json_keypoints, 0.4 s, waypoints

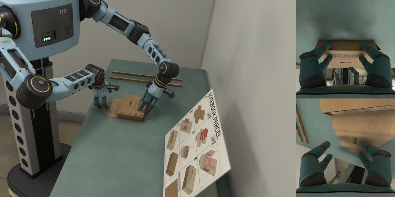R 246 158 40, -15 48 -86, 43 -75 -50, 71, tips 18 -44 131, 19 44 131, -19 44 131, -19 -44 131. L 430 244 45, -35 -18 -92, 45 -89 0, 72, tips 19 44 131, 19 -44 131, -19 -43 131, -19 44 131. Base. Camera 1022 -718 801, -44 72 -54, 82 56 9
{"right": {"points": [264.1, 100.6, 143.4, 226.1, 192.8, 62.6, 265.1, 124.0, 17.2], "thumb": [18.5, -43.8, 131.4], "index": [18.6, 43.5, 131.3], "middle": [-18.6, 43.8, 130.8], "ring": [-18.6, -43.6, 131.0]}, "left": {"points": [472.8, 265.4, 154.8, 450.9, 203.4, 44.5, 409.9, 285.3, 44.7], "thumb": [18.8, 44.2, 131.4], "index": [18.6, -43.6, 131.0], "middle": [-18.6, -43.2, 131.2], "ring": [-18.6, 44.0, 131.0]}, "base": [0.0, 0.0, 0.000]}

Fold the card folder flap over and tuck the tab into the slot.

{"right": {"points": [277.0, 106.3, 139.0, 239.0, 198.7, 58.5, 277.5, 130.6, 13.1], "thumb": [18.3, -43.5, 131.6], "index": [18.6, 43.5, 131.4], "middle": [-18.6, 43.4, 131.1], "ring": [-18.6, -43.8, 131.0]}, "left": {"points": [472.2, 265.9, 153.2, 450.9, 203.4, 43.0, 409.6, 285.5, 42.6], "thumb": [18.8, 44.1, 131.2], "index": [18.6, -44.2, 131.4], "middle": [-18.6, -43.4, 131.5], "ring": [-18.6, 43.2, 131.0]}, "base": [-0.6, -1.0, 0.000]}
